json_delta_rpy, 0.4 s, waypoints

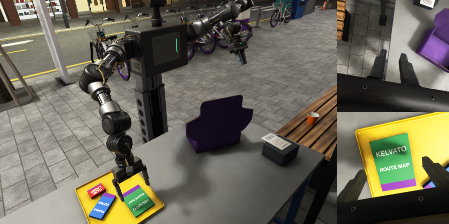R 610 -585 71, 27 -1 -96, -3 -100 0, 106. L 491 271 356, 47 -4 -88, -8 -100 0, 25. Base. Camera 1166 -811 747, -69 53 -50, 63 77 -7

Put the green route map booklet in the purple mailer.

{"right": {"position": {"x": -5.0, "y": 0.9, "z": -50.8}}, "left": {"position": {"x": 0.2, "y": -0.3, "z": 0.0}}}
